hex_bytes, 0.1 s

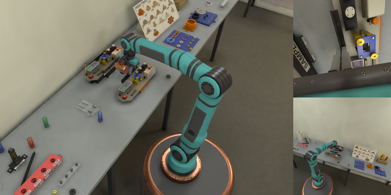R -34 1195 1327, 0 100 0, 86 0 -50, 1. Camera 2125, 4 73 68, 100 -6 0

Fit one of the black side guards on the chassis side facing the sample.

7FC80683C800800800F9F
